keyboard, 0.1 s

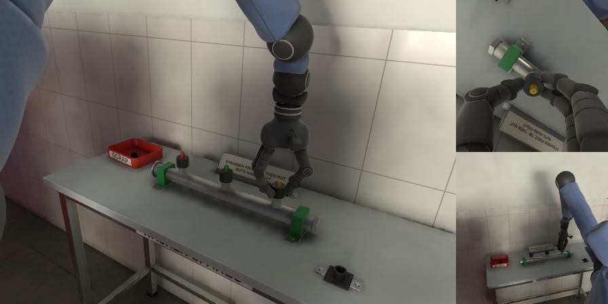R 140 387 695, 0 100 -1, -100 0 -5, 25, tips 0 -24 176, 15 23 177, -15 24 177. Base. Camera 1293, 1 40 92, 100 -4 0

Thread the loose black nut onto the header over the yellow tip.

> e11 x15
